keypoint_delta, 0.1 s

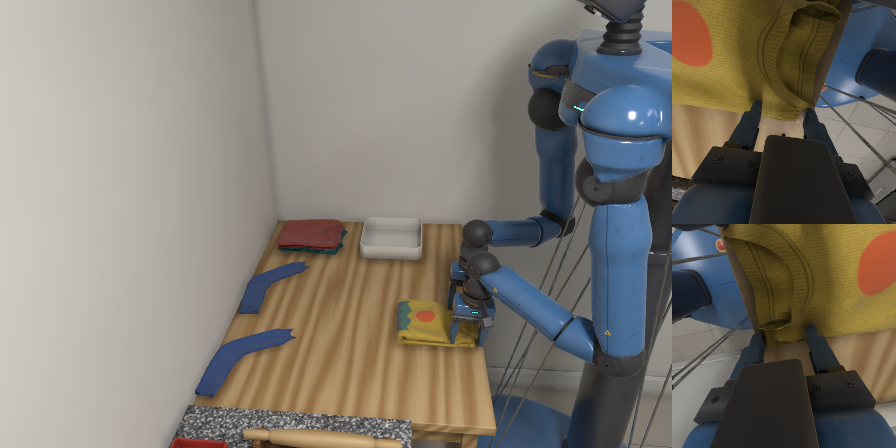R 310 914 1170, -10 99 -3, -99 -9 12, 60. L 291 914 1034, -8 100 5, 99 9 -12, 60. Base. Camera 937, -2 48 88, 100 5 0

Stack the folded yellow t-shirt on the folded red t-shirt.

R500507500 L500507500 B500500500
